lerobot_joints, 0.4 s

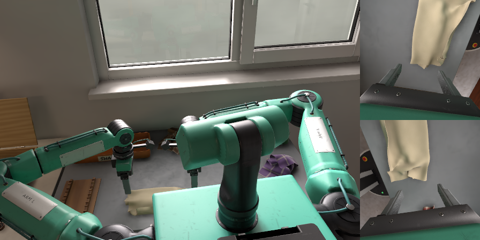R joints 102 18 -97 109 100 -83 5, 467 18 87, -1 0 -100, 100 -8 -1, 84. L joints 101 56 -97 120 96 -88 -31, 494 247 89, 1 0 -100, -100 8 -1, 88. Torso joints 480. Base. Camera -327 146 829, 85 -10 -52, -14 -99 -4
{"right_j1.pos": 101.5, "right_j2.pos": 17.5, "right_j3.pos": -96.6, "right_j4.pos": 109.5, "right_j5.pos": 99.7, "right_j6.pos": -83.4, "right_j7.pos": 5.4, "right_grip.pos": 76, "left_j1.pos": 101.5, "left_j2.pos": 55.6, "left_j3.pos": -97.3, "left_j4.pos": 119.9, "left_j5.pos": 96.1, "left_j6.pos": -88.4, "left_j7.pos": -30.8, "left_grip.pos": 80, "t1.pos": 480.2, "forward.pos": 0.0, "left.pos": 0.0, "turn_left.pos": 0.0}

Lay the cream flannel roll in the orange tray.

{"right_j1.pos": 101.5, "right_j2.pos": 17.5, "right_j3.pos": -96.6, "right_j4.pos": 109.5, "right_j5.pos": 99.7, "right_j6.pos": -83.3, "right_j7.pos": 5.4, "right_grip.pos": 76, "left_j1.pos": 100.6, "left_j2.pos": 48.0, "left_j3.pos": -97.8, "left_j4.pos": 119.7, "left_j5.pos": 95.6, "left_j6.pos": -86.4, "left_j7.pos": -23.6, "left_grip.pos": 80, "t1.pos": 480.7, "forward.pos": 0.0, "left.pos": 0.0, "turn_left.pos": 0.0}
